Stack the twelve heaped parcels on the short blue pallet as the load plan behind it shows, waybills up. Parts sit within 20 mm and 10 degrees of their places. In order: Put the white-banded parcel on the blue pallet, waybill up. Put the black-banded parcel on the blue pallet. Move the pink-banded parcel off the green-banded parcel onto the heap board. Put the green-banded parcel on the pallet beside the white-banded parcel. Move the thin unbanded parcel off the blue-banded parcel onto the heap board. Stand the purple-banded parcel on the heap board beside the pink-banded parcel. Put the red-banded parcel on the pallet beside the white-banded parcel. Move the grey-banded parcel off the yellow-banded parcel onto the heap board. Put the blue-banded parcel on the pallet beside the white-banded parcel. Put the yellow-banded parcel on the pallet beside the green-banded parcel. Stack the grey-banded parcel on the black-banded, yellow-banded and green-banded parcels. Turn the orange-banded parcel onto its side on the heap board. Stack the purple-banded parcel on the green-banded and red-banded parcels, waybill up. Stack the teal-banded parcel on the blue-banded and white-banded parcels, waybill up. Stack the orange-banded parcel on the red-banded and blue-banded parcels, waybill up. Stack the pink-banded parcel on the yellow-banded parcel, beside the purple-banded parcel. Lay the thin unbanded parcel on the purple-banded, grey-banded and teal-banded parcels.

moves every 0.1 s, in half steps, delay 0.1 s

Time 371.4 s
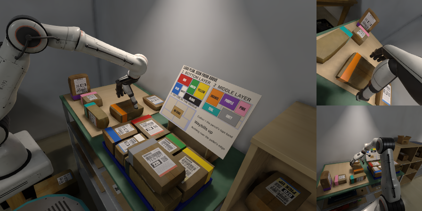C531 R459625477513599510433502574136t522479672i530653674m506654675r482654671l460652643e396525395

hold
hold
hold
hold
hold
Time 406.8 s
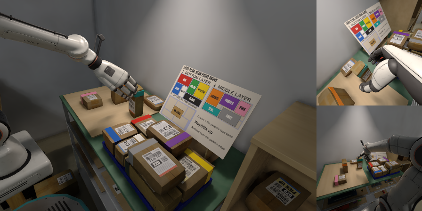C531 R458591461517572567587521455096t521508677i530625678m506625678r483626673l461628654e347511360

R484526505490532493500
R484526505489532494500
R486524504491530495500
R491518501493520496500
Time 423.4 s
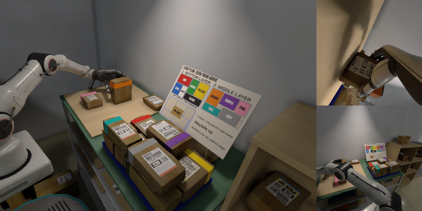C531 R438627522566517427574500567135t522488676i530646677m505643678r482642672l460643648e363569451

Rt500516504i500484504m500498501r501496501
R501496498t500528505i500485503m500494501l499498501
R501482498t500526505r500497500l500504498
R501468498t500527505i499483502m500493500
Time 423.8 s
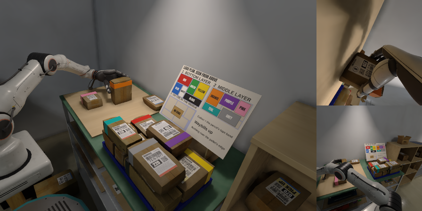C531 R438627522566517427574500567133t522488676i530643678m506642679r482641673l460642648e363569451

R501458498t499524504m500492500r500496501
R501460498r500495501
R501474498m500493500
hold
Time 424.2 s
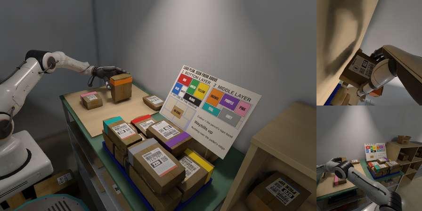C531 R439620522566518427574500567130t523490677i530641678m506641678r482641673l461647646e363565450

hold
R507492485505508504500
R513486471510514507500
R524478457515520511500t497524504r500497500
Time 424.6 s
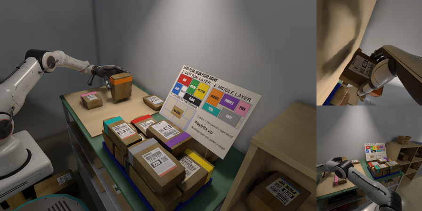C531 R439619522565519426575500566130t523490677i530641678m506641678r482641673l461647646e363565450

R526478450519524514500
R530476446521526513500
R528476444523528514500
R528476444524528512500r500495501
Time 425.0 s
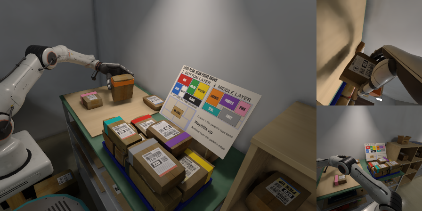C531 R444616511549535420585500552130t522490677i530641678m506641678r482641672l461647646e368558446

R528476446524526510500
R528476446522526509500
R530474444525528508500
R528478444525526508500
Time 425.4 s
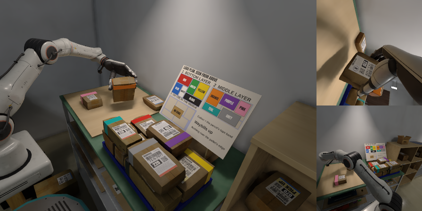C531 R449613500529553420594500534130t522489677i530641678m506641678r482641673l461647646e374550440

R529478442523526505500
R528476444524526503500
R528476444524526503500
R527476441525526502500
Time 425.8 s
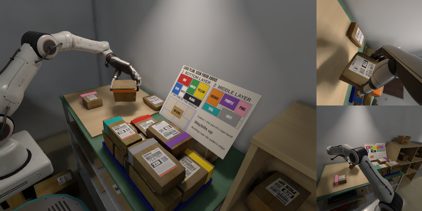C531 R454609488511568428599500514130t522489677i530641678m506641678r482641673l461647646e379541431

R527478441525526500500
R528478439525526500500t497523504i501485502r500496501
R526478439526526498500
R525478441524526497500
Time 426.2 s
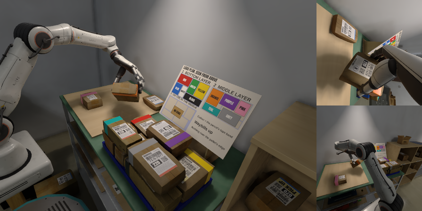C531 R459606477497581442600500495130t522489677i530641678m506641678r482641673l461647646e382533421

R525478441525526495500
R525480441523526495500
R524478438523526493500
R524478438524526491500
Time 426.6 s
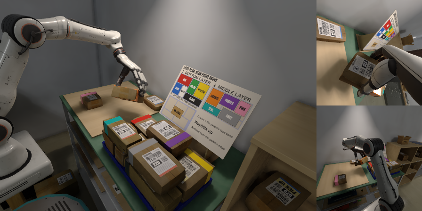C531 R465603465489591460597500475131t521489676i530641678m506641678r482641673l461647646e382525409

R522478438522528490500
R521480440523528488500
R521482441521526488500t500524505i500486503r500497500
R521480441521526488500
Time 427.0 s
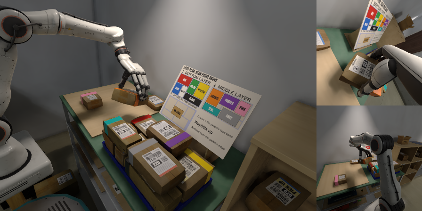C531 R470599453490597479590500456131t520489676i530641678m506641678r482641673l461647646e379519398

R521480441519526485500
R519480441519526485500
R517482440518526483500
R517482440518526483500
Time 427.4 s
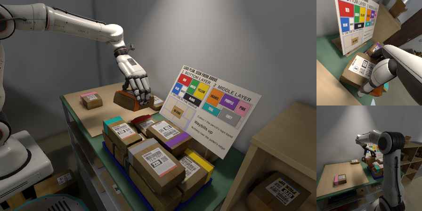C531 R475596442497600497579500439132t521488676i530642678m506642678r482642672l461647646e375515388

R516482444516524482500t500524505m499493501r500495501
R516484450514522483500
R511488464508518488500
R504494480504510493500
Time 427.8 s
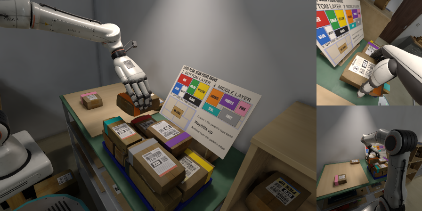C531 R479593431510599510567500426133t521488676i530642678m506642678r482641673l461647646e369512380

hold
R499498497
hold
hold
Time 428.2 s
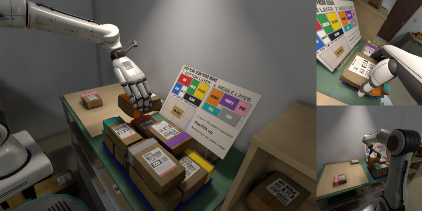C531 R480592428514598512564500423132t521488676i530642678m506642678r482641673l461647646e368512379

Rt501524505r499496501
hold
R498498499
R496498501
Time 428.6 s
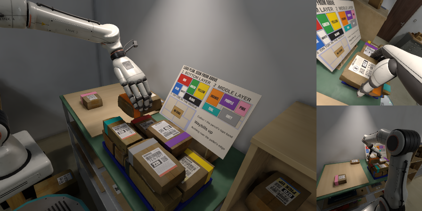C531 R480592428514598511564500423132t522488676i530642678m506642678r482641673l461647646e368512379

hold
hold
hold
R504506501496496505500
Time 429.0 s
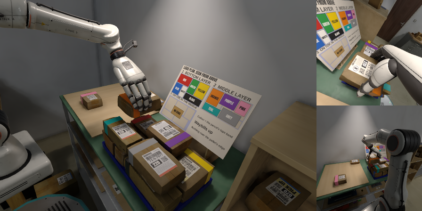C531 R480592429514598511564500423132t522488676i530642678m506642678r482641673l461647646e368512379

R507518504493494510500
R505546504493496508500
R502568501497498503500
R495576496t498523504
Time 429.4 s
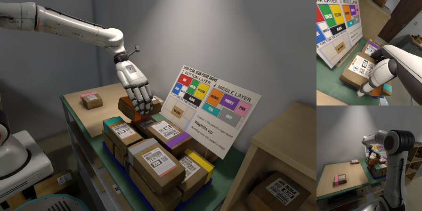C531 R481600429508599507566500425132t522488676i530642678m506642678r482641673l461647646e372513382

R494566494500500500500
R494544494
R495528496t499516503i500489502m500494500r500497500
R497512497t500505501i500496501m500498500r500499500
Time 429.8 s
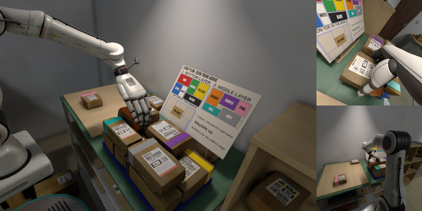C531 R480613429508599507566500425131t521489677i530642678m506641679r482641673l461647646e374514384

Rt501499500i500501500m500501500r500501500
Rt501499500i500502500m500502500r500502500l500502499
Rt501500500i500502500m500502500r500502500l500503498
Rt500501500m500503500r500503500l500503498
Rt500497498i500505499m500507499r500507500l500505497
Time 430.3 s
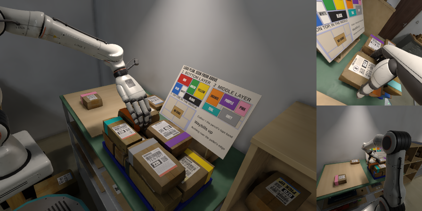C531 R480613429508599507566500425136t522485675i530645677m506643678r482643673l461648645e374514384

Rt499495498i500506499r500508499
Rt499495498i500505499l499504497
Rt499499500l499500500
R498498499498500499500t500502501l499498501
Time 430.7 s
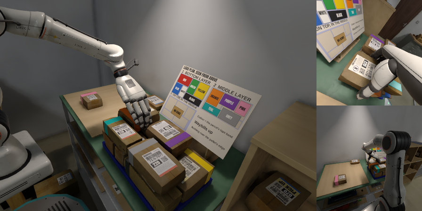C531 R480614429508599507566500425136t521481674i530652676m506650678r482651672l461651643e374514384

R499488504490500493500t500502501i500499500l499499500
R499478508483500486500
R499474510480500483500
R499476508480500483500
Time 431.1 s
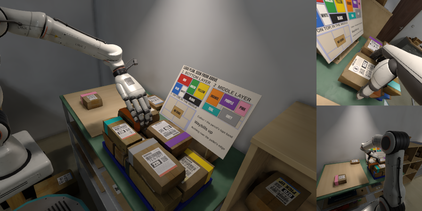C531 R480611429513599500566492425136t521482674i530651676m506650677r482651672l461644647e374515386

R508484496487500488500r501500500
R516494482
R522498471500500500500
R522498469
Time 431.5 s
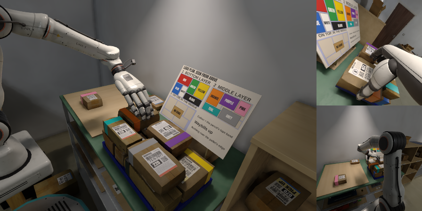C531 R482608428521597491564479427136t521481674i530651676m506650677r482651672l461644648e375515388

R521498473t500502501
R515498478t500503501
R509498486
Ri500499500
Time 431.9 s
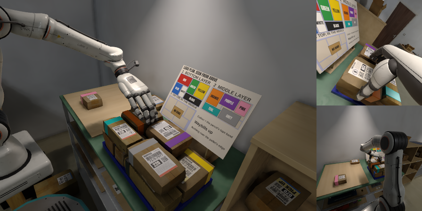C531 R487608423521597491565479427136t521480674i530651676m506650677r483651672l461644648e376515386

Rt500504501
hold
hold
R495492503
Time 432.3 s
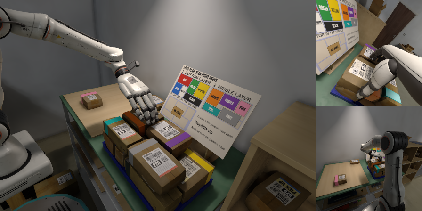C531 R487608422521597491565479427136t521484675i530650676m506650677r483651672l461644648e376515386

R491482508
R491464508t500499500
R492450506500496500500t500498500
R478456516501488503500
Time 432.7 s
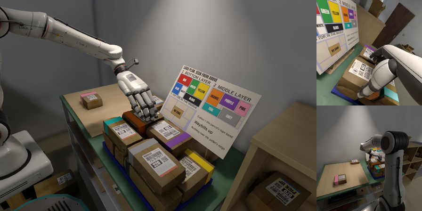C531 R486604424521597491564479427136t521485675i530650676m506650677r483651672l461644648e375515386

R461474532501480504500t500509502i500500501m500497501r500497501l499496502
R444494545501474504500t500513502i500495503m500491501r500492501l499494503
R430506556503468505500t500514501i500489502m500488500r500488501l500494503
R425514558503464505500i500488502m500489500r500488500
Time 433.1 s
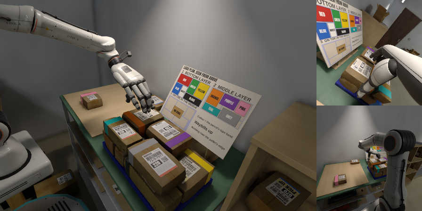C531 R478598430520598494574480436136t521490676i530650677m506647678r483648673l461637651e368513381

R424516560502462507500i500490500m500496500r500496500
R426516561502464507500i500497499m500496500r500496500
R429516559502466507500i500497500
R428520561502464507500t500495499i500498500m500496500
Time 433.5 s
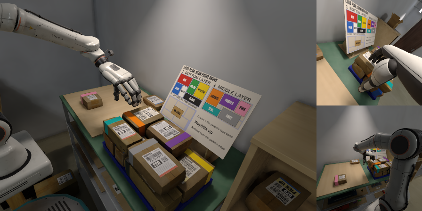C531 R462602444518598499589484458114t522501678i530635678m506637678r483638673l461635652e360511375

R428522561502464507500t500499500i500499500m500499500
R426524561499464508500
R426524561499464508500
R428524563500464506500
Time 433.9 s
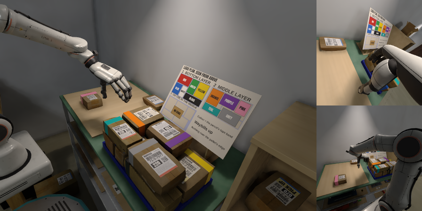C531 R446607458513599502598487484114t521498677i530634678m506634678r483636673l461635652e357511372

R428524561499464508500
R426526563499462508500
R428524561500464506500
R428524563500464506500
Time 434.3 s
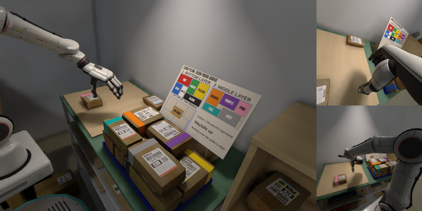C531 R430612471509600503599491511114t522499677i530634678m506634678r483635673l461635652e357511372

R428524563498464508500
R427526565498464508500
R428524563498464506500
R427524565498462506500
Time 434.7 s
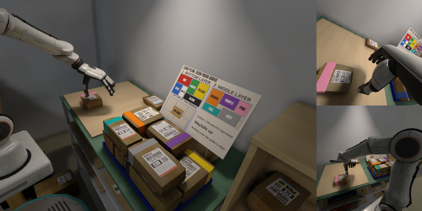C531 R414618485504600502593495537114t522499677i530634678m506634678r483635673l461635652e357511377

R430524562498464506500
R441522553498470506500
R453516542499478504500
R474508521501488503500
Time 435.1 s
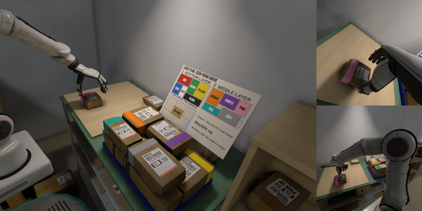C531 R398623498501600499580499560114t522499677i530634678m506634678r483635673l461635652e358512384

hold
R503496499
hold
hold
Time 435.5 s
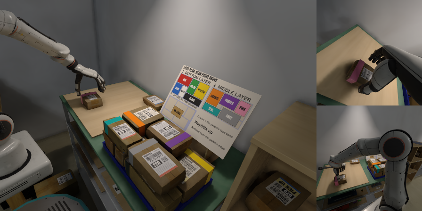C531 R395624501501600500577500564114t522499677i530634678m506634678r483635673l461635652e358512386

hold
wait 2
R503500497
hold
hold
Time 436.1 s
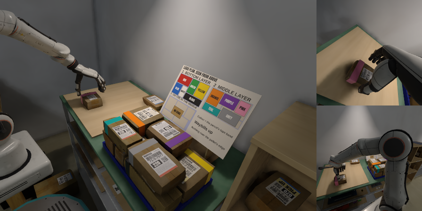C531 R395624501500600500577500564114t522499677i530634678m506634678r483635673l461635652e358512386

hold
R500514500
R499532504
R499546502
R501548498
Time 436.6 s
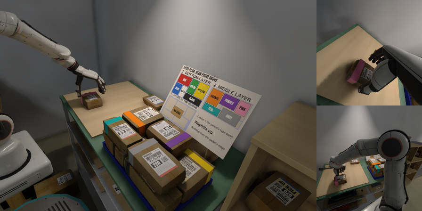C531 R395628502500600500577500564114t522499677i530634678m506634678r483635673l461635652e358513388

R501538496
R501524498
R501510498
hold
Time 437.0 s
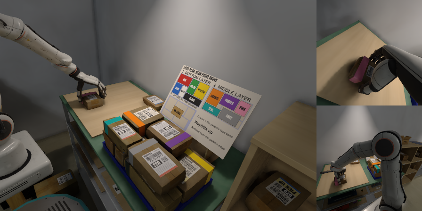C531 R395636502500600500577500564114t522499677i530634678m506634678r483635673l461635652e359514392

hold
Rt500502500i500497500m500497500r500498500l500498501
Rt500507500i500491500m500492500r500492500l500493503
R501498498t500511500i500488500m500488500r500489500l500489503
Rt500510500i500489500m500489500r500489500l500490502
